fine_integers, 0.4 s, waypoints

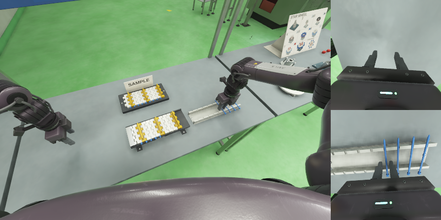R 546 -375 36, -1 0 -100, 29 -96 0, 19. L 394 396 112, 0 0 -100, 95 32 0, 50. Base. Camera 128 -6 666, 56 -5 -83, -8 -100 0
54596,-37458,3573,-31066,-4611,118,1900,39438,39643,11170,-18266,-25525,-49,4978,0,0,0

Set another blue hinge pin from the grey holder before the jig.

54644,-37515,3230,-31074,-4605,69,0,39409,39638,11187,-18265,-25523,-26,4978,4,-2,0
